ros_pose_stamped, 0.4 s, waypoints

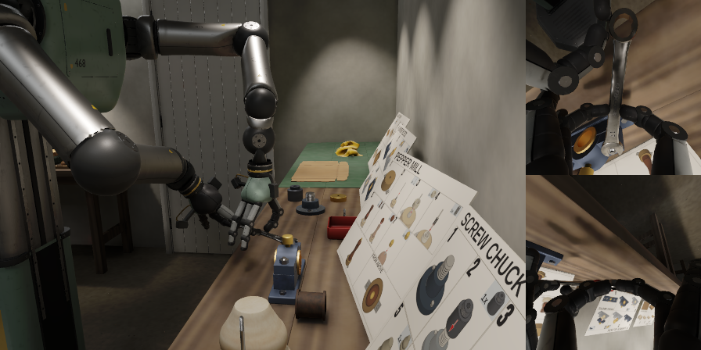R 380 147 77, 50 41 -76, -74 66 -12, 4, tips 0 -12 129, 23 102 129, 0 10 131, -23 101 131. L 466 103 77, -1 1 -100, 59 81 0, 11, tips 0 17 130, 23 -78 145, 0 -12 131, -23 -78 145. Base. Camera 676 -868 435, -20 96 -21, 98 19 -4
right_pose: {position: {x: 0.3804, y: 0.1474, z: 0.0773}, orientation: {x: -0.400, y: 0.850, z: 0.086, w: 0.332}}
right_gripper: {position: 0.0041}
right_thumb: {thumb_x: 0.0000, thumb_y: -0.0119, thumb_z: 0.1288}
right_index: {index_x: 0.0230, index_y: 0.1024, index_z: 0.1295}
right_middle: {middle_x: 0.0000, middle_y: 0.0099, middle_z: 0.1305}
right_ring: {ring_x: -0.0230, ring_y: 0.1011, ring_z: 0.1305}
left_pose: {position: {x: 0.4660, y: 0.1031, z: 0.0767}, orientation: {x: -0.309, y: -0.951, z: -0.001, w: 0.007}}
left_gripper: {position: 0.0113}
left_thumb: {thumb_x: 0.0000, thumb_y: 0.0171, thumb_z: 0.1295}
left_index: {index_x: 0.0230, index_y: -0.0776, index_z: 0.1452}
left_middle: {middle_x: 0.0000, middle_y: -0.0119, middle_z: 0.1311}
left_ring: {ring_x: -0.0230, ring_y: -0.0776, ring_z: 0.1449}
base: {forward: 0.0000, left: 0.0000, turn_left: 0.000}

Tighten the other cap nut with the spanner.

right_pose: {position: {x: 0.3848, y: 0.1543, z: 0.0769}, orientation: {x: -0.382, y: 0.858, z: 0.079, w: 0.334}}
right_gripper: {position: 0.0043}
right_thumb: {thumb_x: 0.0000, thumb_y: -0.0117, thumb_z: 0.1288}
right_index: {index_x: 0.0230, index_y: 0.1026, index_z: 0.1293}
right_middle: {middle_x: 0.0000, middle_y: 0.0102, middle_z: 0.1308}
right_ring: {ring_x: -0.0230, ring_y: 0.1036, ring_z: 0.1280}
left_pose: {position: {x: 0.4692, y: 0.1063, z: 0.0778}, orientation: {x: -0.327, y: -0.945, z: -0.001, w: 0.008}}
left_gripper: {position: 0.0000}
left_thumb: {thumb_x: 0.0000, thumb_y: 0.0084, thumb_z: 0.1243}
left_index: {index_x: 0.0230, index_y: -0.0775, index_z: 0.1452}
left_middle: {middle_x: 0.0000, middle_y: 0.0013, middle_z: 0.1236}
left_ring: {ring_x: -0.0230, ring_y: -0.0777, ring_z: 0.1448}
base: {forward: 0.0001, left: 0.0002, turn_left: 0.000}
